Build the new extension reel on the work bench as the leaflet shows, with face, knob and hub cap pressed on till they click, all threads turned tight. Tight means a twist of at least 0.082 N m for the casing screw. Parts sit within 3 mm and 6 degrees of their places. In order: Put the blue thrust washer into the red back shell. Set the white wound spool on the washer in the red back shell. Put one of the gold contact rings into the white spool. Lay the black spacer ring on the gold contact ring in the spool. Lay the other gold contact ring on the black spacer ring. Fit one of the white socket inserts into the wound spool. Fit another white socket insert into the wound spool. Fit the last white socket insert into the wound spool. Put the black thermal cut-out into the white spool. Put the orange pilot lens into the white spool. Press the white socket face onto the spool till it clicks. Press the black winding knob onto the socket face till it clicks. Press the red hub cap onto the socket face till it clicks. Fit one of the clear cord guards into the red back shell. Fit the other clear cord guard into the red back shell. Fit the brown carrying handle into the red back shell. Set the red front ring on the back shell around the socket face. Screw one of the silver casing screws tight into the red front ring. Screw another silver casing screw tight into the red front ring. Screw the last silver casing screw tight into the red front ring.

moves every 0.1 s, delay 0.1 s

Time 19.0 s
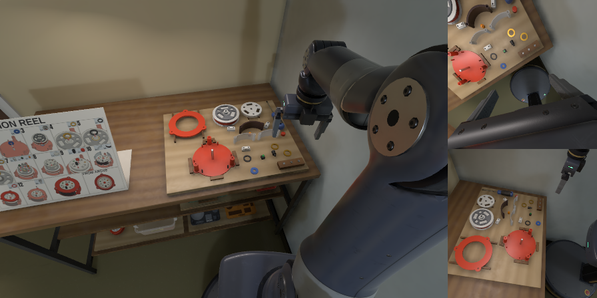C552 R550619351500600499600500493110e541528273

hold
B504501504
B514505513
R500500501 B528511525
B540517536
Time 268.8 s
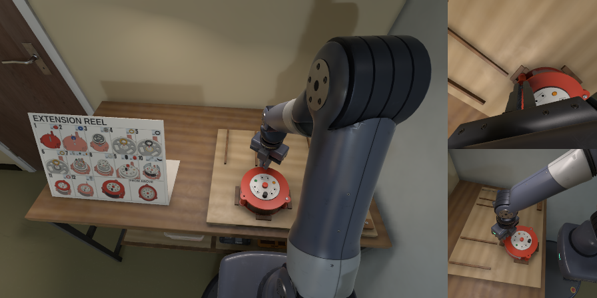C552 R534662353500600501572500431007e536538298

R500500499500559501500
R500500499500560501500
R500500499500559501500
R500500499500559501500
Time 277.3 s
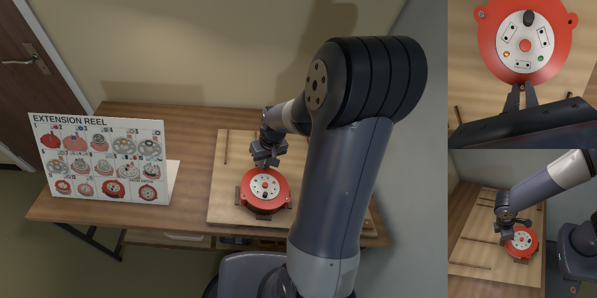C552 R534662353500600500404500471014e536538299

R501500499500447500500
R500499500500445500500
R500499500500445500500
R500500499501444500500
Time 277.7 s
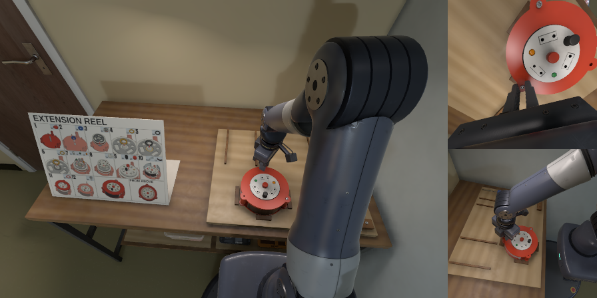C552 R534662353500600500448500414014e536538299

R501500499501445500500
R501499500500445499500
R500499500500444499500
R500500499500444500500
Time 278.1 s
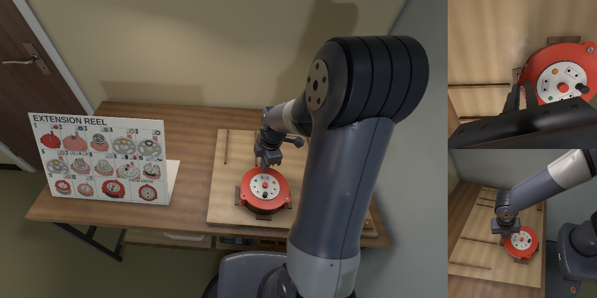C552 R534662353501600500528500404014e536538299

R501500499500445500500
R501500500500445500500
R500500500500445500500
R500500499501445500500
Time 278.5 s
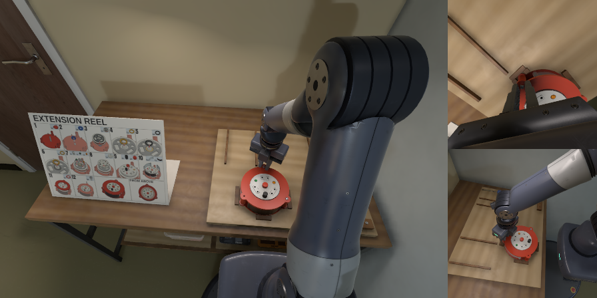C552 R534662353500600500590500457014e536538299

R500499499501445500500
R501500499500445499500
R501500500500444499500
R500500500500445500500
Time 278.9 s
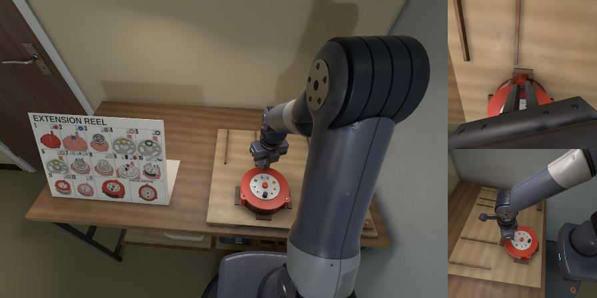C552 R534662353500600500592500538014e536538299

R500500499500446500500
R501500499501445500500
R501500500501444500500
R501500500500445499500
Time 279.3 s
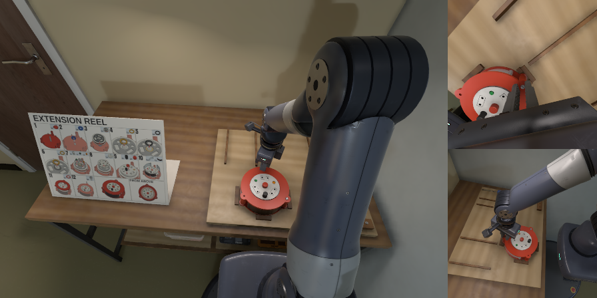C552 R534662353499600500534500594014e537538299

R500500499500445499500
R500500499500444500500
R501500499500444500500
R501500500501444500500
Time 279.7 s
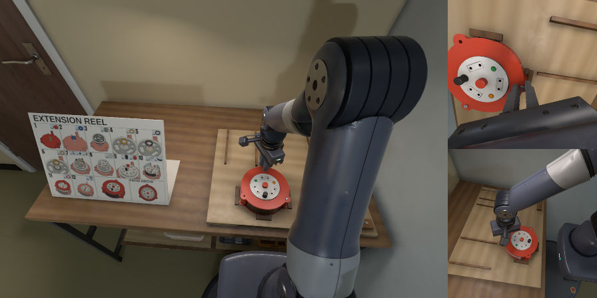C552 R534662353500600499453501588014e536538299

R500500500501445500500
R500500500501450500500
R501500500500468500500
R501500500500489500486
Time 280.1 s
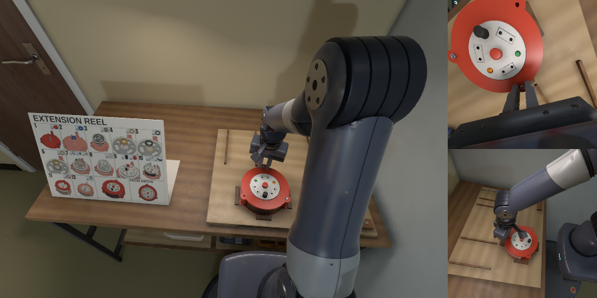C552 R534662353500600499404500527014e536538299

hold
R500500499
R500500499500500500500
R500500499500504500500
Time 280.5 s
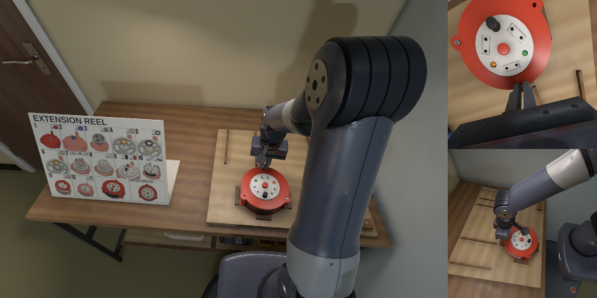C552 R534662353500600499401500517007e536538299

R500500499500525500500
R500500499500547500500
R500500499500557500500
R500500499500559501500
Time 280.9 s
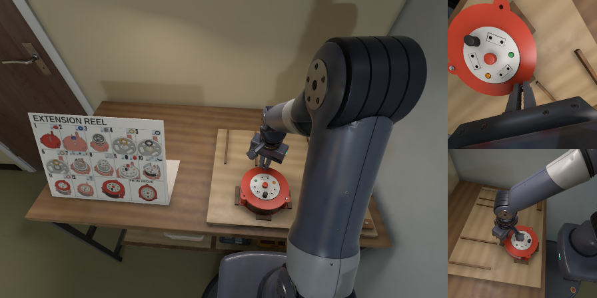C552 R534662353500600499420501560007e536538299

R500500499500559501500
R500500499500560501500
R500500499500560501500
R500500499500560501500
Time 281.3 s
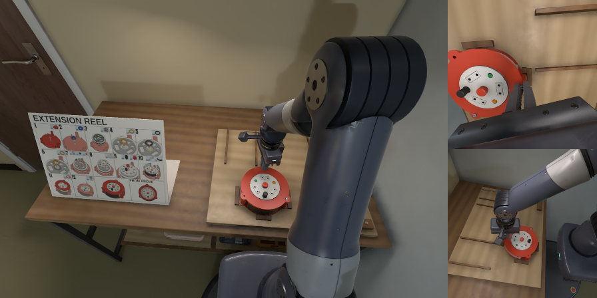C552 R534662353500600499497501600007e536538299

R500500499501560501500
R500500499501560501500
R500500499501560501500
R500500499500560501500
